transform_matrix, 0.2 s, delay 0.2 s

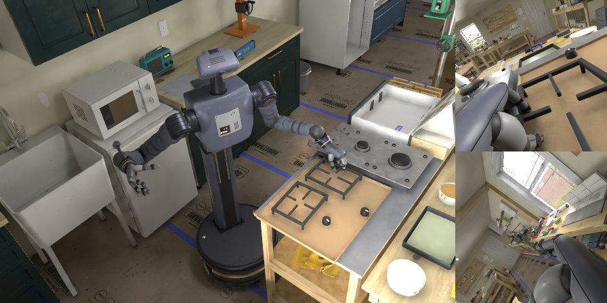R 327 -441 1259, 67 74 7, 74 -67 -1, 96, tips 15 -12 123, 21 106 124, 4 106 125, -13 107 122, -28 104 102. L 396 445 888, 37 -8 -92, -85 -43 -31, 13, tips 15 -27 124, 15 -67 126, 6 -44 74, -10 -40 66, -21 -39 60. Base. Camera 1506 -578 2269, -72 29 -63, 45 89 -11
right matrix: -0.042 0.744 0.667 0.327 -0.057 -0.668 0.742 -0.441 0.997 -0.007 0.071 1.259; gripper: 0.096; thumb: 0.015 -0.012 0.123; index: 0.021 0.106 0.124; middle: 0.004 0.106 0.125; ring: -0.013 0.107 0.122; little: -0.028 0.104 0.102
left matrix: 0.374 -0.848 0.375 0.396 -0.898 -0.432 -0.081 0.445 0.231 -0.306 -0.924 0.888; gripper: 0.013; thumb: 0.015 -0.027 0.124; index: 0.015 -0.067 0.126; middle: 0.006 -0.044 0.074; ring: -0.010 -0.040 0.066; little: -0.021 -0.039 0.060
base: 0.000 0.000 0.000

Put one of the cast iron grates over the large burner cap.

right matrix: -0.042 0.744 0.667 0.328 -0.058 -0.668 0.742 -0.441 0.997 -0.007 0.071 1.260
left matrix: 0.374 -0.848 0.376 0.396 -0.898 -0.432 -0.080 0.445 0.230 -0.307 -0.923 0.889; gripper: 0.005; thumb: 0.015 -0.032 0.124; index: 0.016 -0.061 0.126; ring: -0.010 -0.040 0.067
